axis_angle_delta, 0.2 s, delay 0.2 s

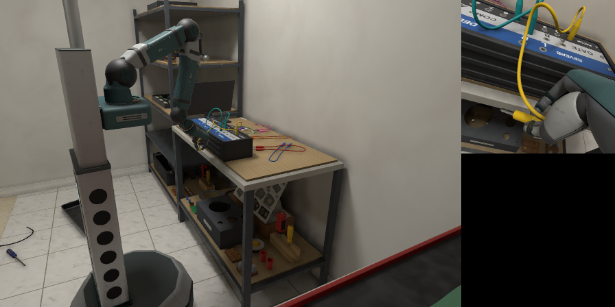R 418 86 830, 6 36 -93, 94 -32 -7, 2, tips 15 35 124, 16 59 125, 6 45 64. Base. Camera -190 -1230 1339, 48 80 -35, 86 -51 0

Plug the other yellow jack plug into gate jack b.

position: 1.1 0.7 5.8; rotation: -0.56 -0.09 0.82 17.6; gripper: 0.0; thumb: 0.1 1.1 -0.3; index: 0.1 -1.0 -0.3; middle: 0.0 0.0 0.0
base: 0.0 0.0 0.0
